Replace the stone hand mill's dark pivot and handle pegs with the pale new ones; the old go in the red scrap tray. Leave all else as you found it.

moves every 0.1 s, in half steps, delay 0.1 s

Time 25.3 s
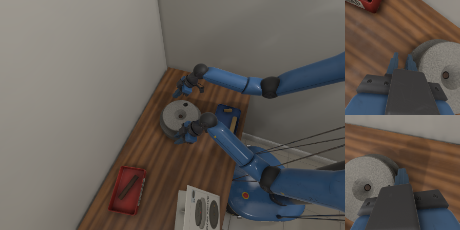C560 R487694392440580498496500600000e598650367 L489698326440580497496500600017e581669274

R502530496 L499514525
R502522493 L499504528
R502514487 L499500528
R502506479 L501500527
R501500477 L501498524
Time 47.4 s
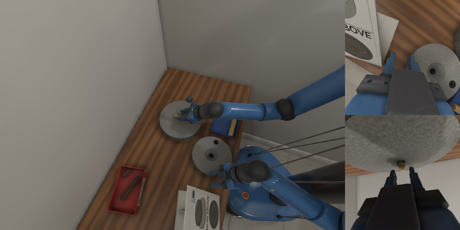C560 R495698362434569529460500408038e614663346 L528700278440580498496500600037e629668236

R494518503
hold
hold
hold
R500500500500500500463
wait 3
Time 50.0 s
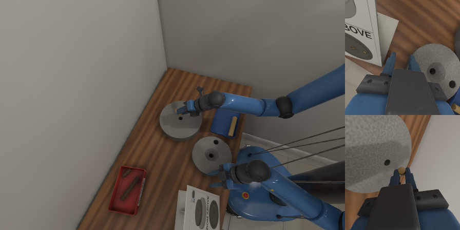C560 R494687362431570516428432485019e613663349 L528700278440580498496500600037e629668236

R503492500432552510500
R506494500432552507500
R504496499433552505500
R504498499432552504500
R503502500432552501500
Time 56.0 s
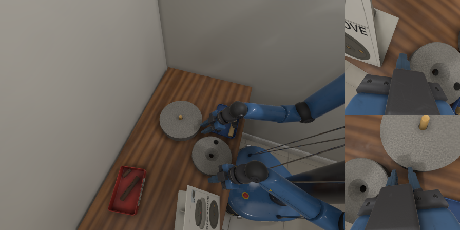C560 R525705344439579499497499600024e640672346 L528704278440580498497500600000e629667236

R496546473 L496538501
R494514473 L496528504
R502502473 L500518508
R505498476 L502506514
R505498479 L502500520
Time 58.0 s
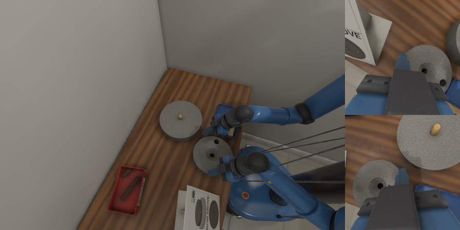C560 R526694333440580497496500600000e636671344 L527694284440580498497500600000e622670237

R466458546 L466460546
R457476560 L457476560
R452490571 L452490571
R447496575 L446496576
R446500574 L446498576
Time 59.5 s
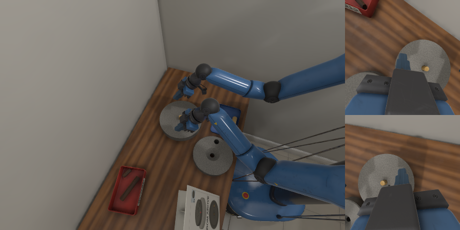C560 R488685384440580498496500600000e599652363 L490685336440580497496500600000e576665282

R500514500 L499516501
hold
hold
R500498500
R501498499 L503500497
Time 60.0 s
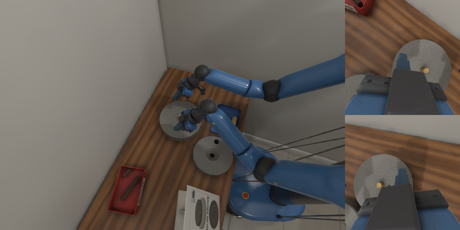C560 R488688385440580498496500600000e599651364 L490688337440580498496500600000e576665282

R510500488 L512502483501500501500
R523504472 L522504465503500503500
R537508454500502503500 L534508440504502504500
R548508440501504504500 L544512422504502504500
R558510431501504504500 L555514409504502504500
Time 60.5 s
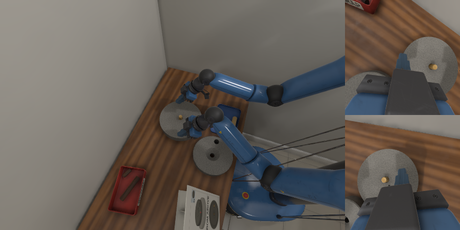C560 R494690378439579499497500600000e604656360 L495690327438579500497497600000e582669274

R564512425501504504500 L559516405503504506500
R566514424500502506500 L558516404501504507500
R564514422500502506500 L558514404
R564514422500502506500 L559516402498500504500
R563516424500500506500 L559516402497500506500
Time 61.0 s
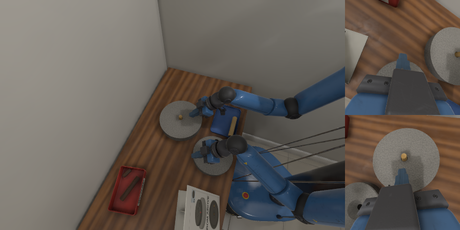C560 R512693356435576501501499600000e625668350 L512694301435576504500495600000e605673251

R558520431498498504500 L556516408496500504500
R550522442497498503500 L552518421494498503500
R535522458 L540518440494498500500
R521518472 L526514461
R510512488 L512508480497500500500
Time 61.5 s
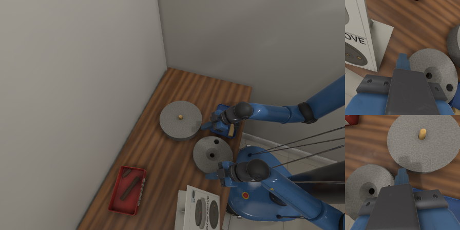C560 R525698341433574500500500600000e642672346 L525698280433574501500499600000e628667235

R502504496
hold
hold
R504516502 L504518502
R507536502 L506536503
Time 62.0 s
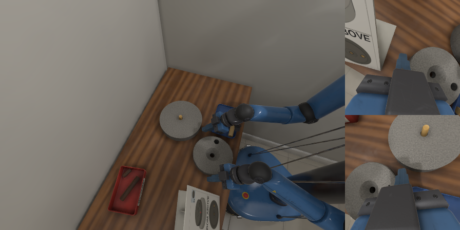C560 R526700340433574500500500600000e643673346 L526700278433574500500500600000e631666234

R506546500 L506544503
R504546499 L504546504
R503540494 L503542506
R502530490 L500530508
R500516486 L500514514
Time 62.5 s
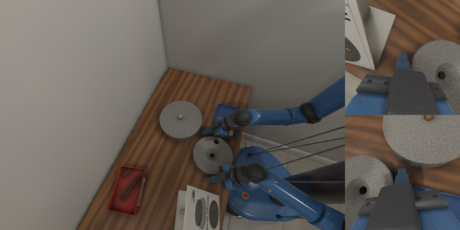C560 R527711339433574500500500600000e646673346 L527711279433574500500500600000e631666232

R500506483 L501504518
R499500482 L501500518
R499498479 L501500521
hold
L501500521
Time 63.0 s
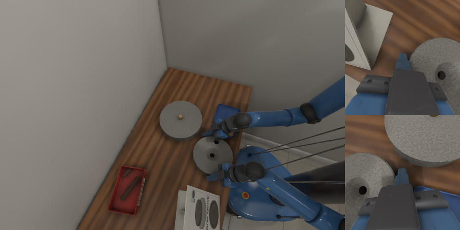C560 R527713337433574500499499600000e646673346 L527713281433574500501501600000e629666232

hold
hold
R501496477 L499496523
R501492475 L501494524
R501488475 L499490525
R501484475 L499486525
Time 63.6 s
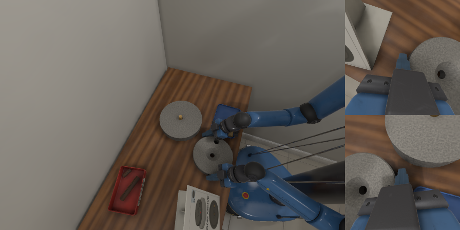C560 R527713337433574499498499600000e646673346 L527713281433575501502501600000e629666232

R501480475 L498482524
R502476473 L498476524
R502472473 L497472525
R499468473 L497468525504494502500
R499468473 L497468525
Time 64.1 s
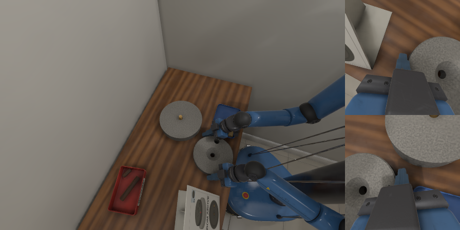C560 R527712337433575500498499600000e646673346 L528712282434575500502502600000e629666231

R499470473 L497468525
L494470525
hold
L497478525
R501478472
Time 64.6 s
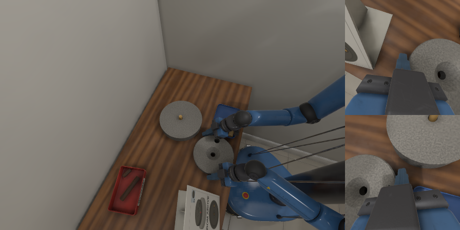C560 R527710337434575500498498600000e646673346 L528710282434575499502502600000e629667232

R501480472
R501486472 L497484525
R501492472496504501500 L497490525
R501496472 L497494525
R499500473 L495496524
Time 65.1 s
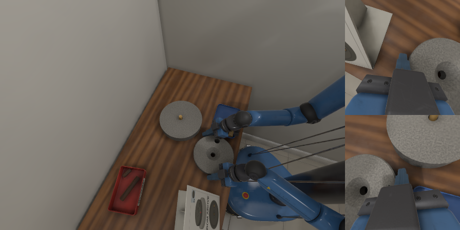C560 R527711337433574499498499600000e646673346 L528711282433575499502502600000e629666231

R499498473 L494496525
R498496474 L494496522
R499496484 L494496514
R499496496 L494496503
R500494508 L495494491
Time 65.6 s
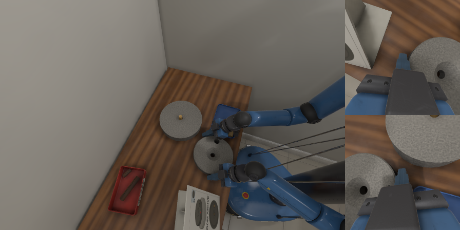C560 R527712337433574498497500600000e646673346 L528712282433575501502500600000e629666231

R498490518500504500500 L496490482
R494478514500496500500 L503480483500494500500
R489464503500490500500 L509466492501490501500
R486460497499488499500 L510458496501490501500
R486458497499486499500 L510458496500490500500
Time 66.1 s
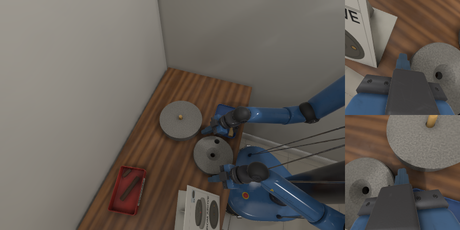C560 R526708339433574496495500600000e644673346 L528708279433574498497499600000e631666231

R489464497499486501500 L509464497501492499500
R490470496499490501500 L507472499501494499500
R496482498 L504482499500496500500
R499494501
hold
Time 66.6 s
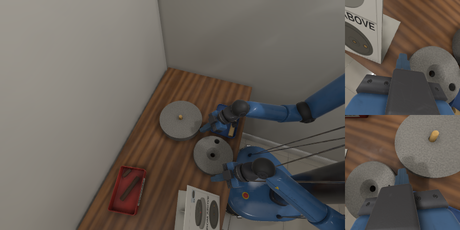C560 R523699339434574489485502599000e640672347 L530699278433574495490499600000e630666230

L500500500
R500502500 L500502500
R501518499 L503518500
R503534500 L504534502
R503544500 L503544503
R504548499 L501546501
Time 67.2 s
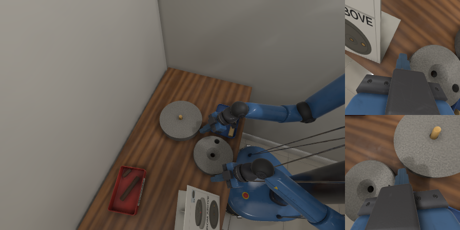C560 R523703339434574489485502599000e641672347 L531703278433574494490499600000e630666229

R503540494 L501540504
R502530490 L500530508
R503516486 L498516516
R502504482 L498504521
R502498482 L498500521
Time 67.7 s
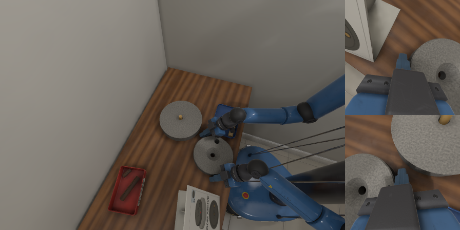C560 R524713337434574489485502599000e642673346 L531713280433574494490499600000e628666229

R502498484 L495500524
R502498482 L497500525
hold
hold
R503494480 L495496527
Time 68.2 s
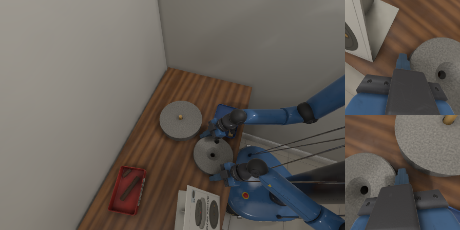C560 R524713335434574489484501599000e642672346 L531713281434575494491500600000e627666229

R503492477 L495492530
R503486477 L495488532
R503482477 L494482531
R505478476 L494478531
R503472475 L492472530
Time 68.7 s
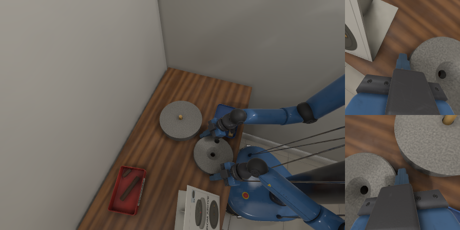C560 R524713336434574489483500599000e643673346 L531713281434575494492501600000e627666229

R502468473 L492466527
R504466472 L494464525
R504468472 L495464527
R504470472 L494466528
L494470528
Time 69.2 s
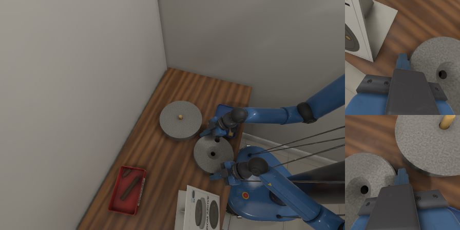C560 R524710336434574489483500599000e643673346 L531710281434575494492501600000e627666229

hold
R504480472
hold
R504478472
R504472472 L494468528
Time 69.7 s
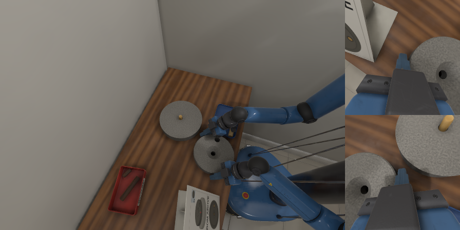C560 R524709336434574489483500599000e642673346 L531709281434575494492501600000e627666229

R504462472 L494456528
R504452472 L494448528
R504444472 L494442528
R504432472 L494430528
R502424473 L492422530
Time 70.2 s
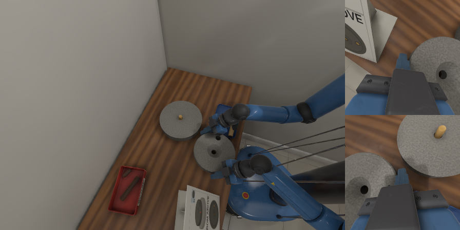C560 R524701336434575489483500599000e642672346 L531702282434575494492502600000e626667229

R495424480 L486420538
R489428488 L479426545
R480438499 L472438557
R471452511 L464450567
R465466522 L457464580
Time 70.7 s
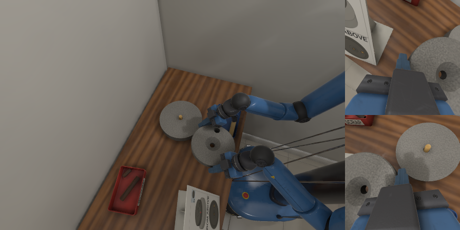C560 R520688341434574489484500599000e635671347 L526688287434575494492501600000e620670235

R460474530 L451472588
R457478533 L450476592
R457478533 L451478594
R457480530 L452478592
R457478530 L454476594
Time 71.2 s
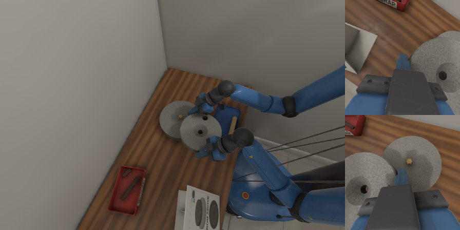C560 R507687359434574490484500599000e623667352 L513687304434575493491502600000e604674251

R458478529 L454474594
R458478529 L454474594
R457478527 L454474594
R458478526 L455474592
R460478522 L458472589
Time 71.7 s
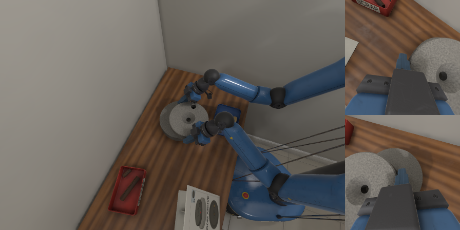C560 R495687375434574490484499599000e610660359 L501687320434575493491502600000e589672267

R466478513 L465472583
R474480502494500500500 L473474573
R482484492 L481476562
R491492479 L490484548
R499498467 L499492537
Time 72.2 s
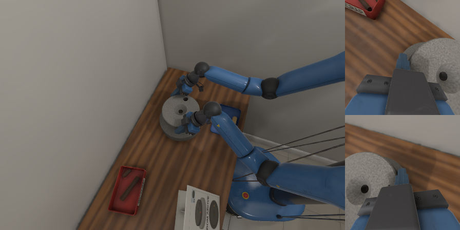C560 R484688388434574490484499599000e600651367 L490689334434575493491502600000e580667279

R504494460 L503486530
hold
hold
hold
R501486455 L501476524
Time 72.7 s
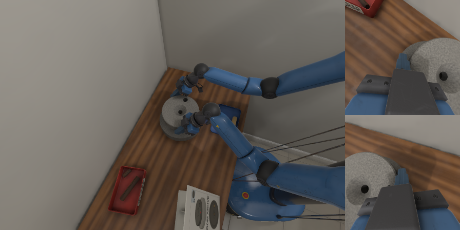C560 R484690389434574490485499599000e599651367 L490691334434575493491501600000e580667279

R501492449 L500482520
R503498451 L501488521
R503502456 L504492527
R502504459 L503494530
R504504460 L502494531
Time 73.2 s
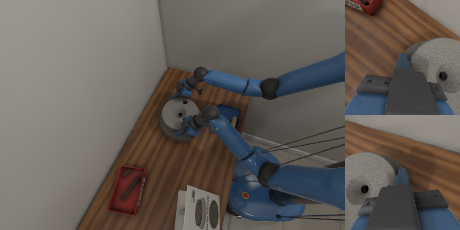C560 R484694387434574490484499599000e599651366 L490696332434575493492502600000e581668277

R504504460 L502494531
R504504460 L502494531
R504494460 L502484531
hold
R502482459
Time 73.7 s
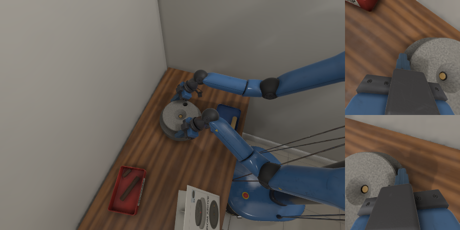C560 R484699387434574490484499599000e599651366 L490700332434575493492501600000e582668276

hold
R502484459 L502476528
R502492465 L504484524
R502498473 L504492516
R500494489 L506492500
R498488504 L506488483
R497468514 L505468476
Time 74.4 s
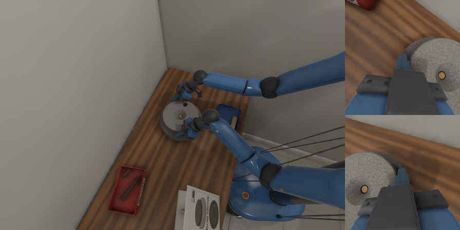C560 R484700387434574488484501599000e598650367 L490700333433574495492499600000e582669276

R498450518 L505454479
R498446513 L502448487
R500452508 L500452494
R501470504 L500470497
L500490497
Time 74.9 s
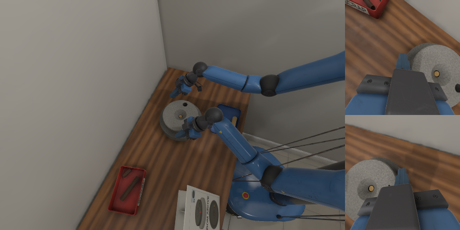C560 R483689390434574488484502599000e597648369 L491689328433574495491498600000e582669275

hold
hold
R508496506500500500540 L517496506518496499536
R518492513500500500540 L538494514538492497500
R531486518499498499540 L565496519555486489500
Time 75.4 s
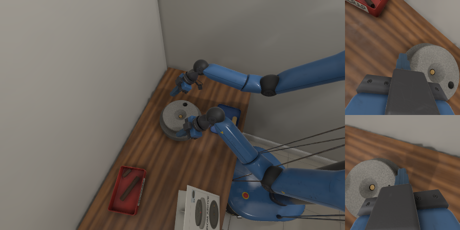C560 R485687391434574488485502599000e598649369 L494687329434575501488489599000e583669274

R538482522497498500540 L588502526571482479500
R547480529497500500534 L607510531577480465500
R554478534 L617518533573480452500
R558476538 L625524533567478439500
R558478538500498500500 L628528533557478429500
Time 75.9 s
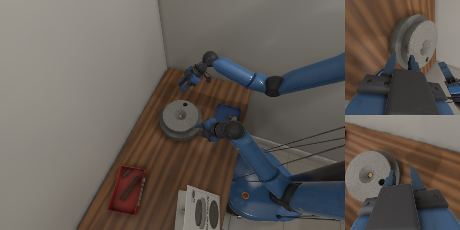C560 R497682399434574487484503599042e605654372 L521690337454579541459440569036e597673259

R558478538 L629528529543478420500
R554478537500500500500 L631528525532480415500
R546480531501502501500 L628526522519484416500
R539484524503502500500 L618522520509488420500
R529490519 L593518514502492435500
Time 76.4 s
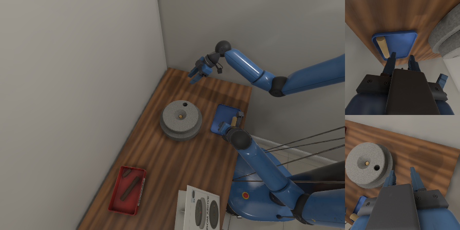C560 R512676409434574488484502599042e614658374 L556698344504578563412474539036e605673250

R519492515 L565512507497496456500
R511496506 L534506504498498477500
hold
L500500500500500497500
hold
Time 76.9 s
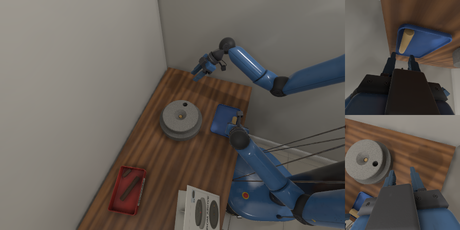C560 R516675411434574488484502599042e616659375 L568700346523574563406500535036e605673250

L500502500
L498514504500502500500
L496526510500504500500
L497530514
L498532513
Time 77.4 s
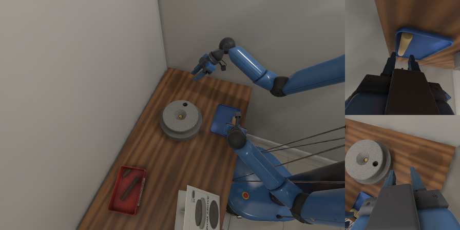C560 R516675411434574488484502599042e616659375 L567704347525574562407500537036e604673251

L500528511
L501522510
L494512508
L486504508
L489506505
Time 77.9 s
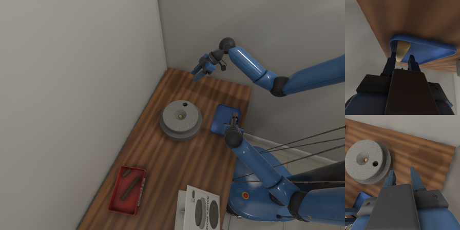C560 R516675411434574488484502599042e616659375 L566710350525574562407500537036e603674252

L496508501
L500510500
L500510500
hold
hold
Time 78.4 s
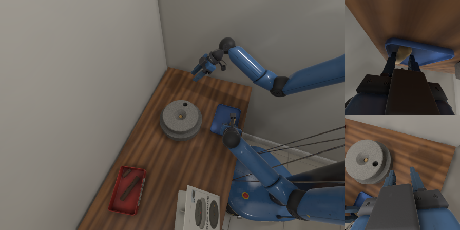C560 R516675411434574488484502599042e616659375 L565712351525574562407500537036e602674253

hold
L500500500500502500464
hold
hold
hold
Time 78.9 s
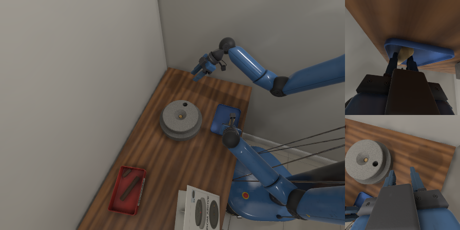C560 R516675411434574488484502599042e616659375 L565712351526574562407500538023e602674254

hold
hold
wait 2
L501480499
L500460500500500503500
L494454503504508516500
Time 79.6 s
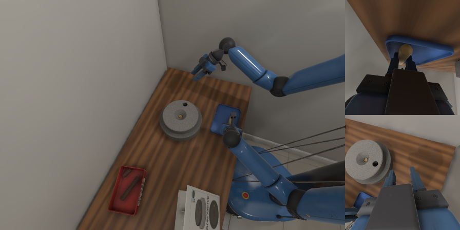C560 R516675411434574488484502599042e616659375 L565709351525574562407500538022e602674253

L489454505508518528500
L467450518512528547500
L443444530514534564500
L424440539511534572500
L411440543505532578500
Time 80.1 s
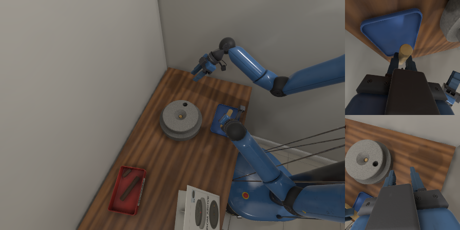C560 R516675411434574488484502599042e616659375 L555695355508576565427460556022e599673256

L405438546498532579500
L403438546491530578500
L401440544484528576500
L401442544478528576500
L401444544471528574500
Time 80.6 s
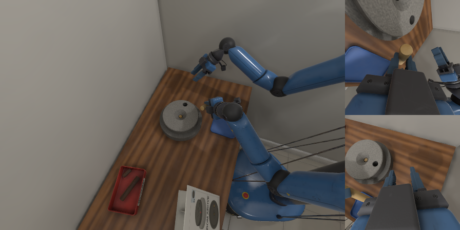C560 R516675411434574488485502599042e616659375 L531680367475574563484433572022e589671271

L404448541463526571500
L414458535455526565500
L427472528449524560500
L450494517451522547500
L473514506455518531500
